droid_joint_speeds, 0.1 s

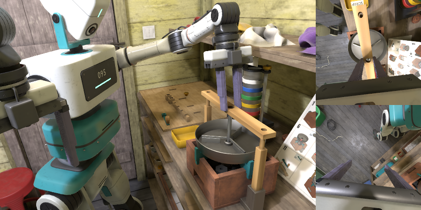R joints 43 112 -9 125 -55 107 -129, 240 -400 1137, 0 0 -100, 34 94 0, 128. L joints 102 12 -76 65 94 -98 -2, 557 19 1118, 11 -18 -98, 84 55 0, 36. Torso joints 376. Base. Camera 557 -632 1403, -30 87 -40, 95 30 -7

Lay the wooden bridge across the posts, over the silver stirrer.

[0.01, 0.00, -0.01, 0.00, 0.00, 0.00, 0.00, 0.00, -0.04, 0.00, -0.01, 0.04, -0.03, 0.04, 0.03, 0.81, 0.000, 0.000, 0.000, 0.00]
